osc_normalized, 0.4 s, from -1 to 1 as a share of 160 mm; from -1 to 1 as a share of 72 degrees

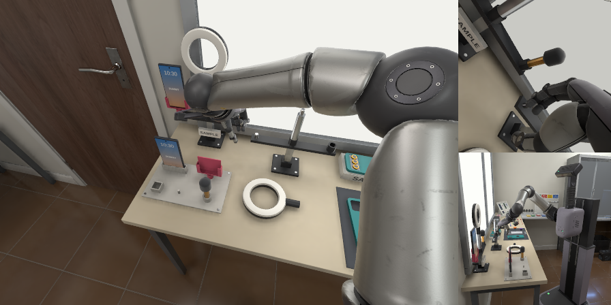R 534 -110 976, -15 -25 -96, 86 -52 0, 34, tips 12 16 104, 20 63 105, 6 63 105, -9 34 55. Base. Head -10 48. Camera 129 -15 1360, 66 -12 -74, -17 -98 0

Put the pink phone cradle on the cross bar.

[-0.003, 0.373, -0.277, 0.146, -0.075, 0.075, 0.14, 0.000, 0.000, 0.000, 0.000, 0.000, 0.000, 0.000, 0.000, 0.000, 0.000, 0.000, 0.000, 0.000, 0.000, 0.000, 0.000, 0.000]
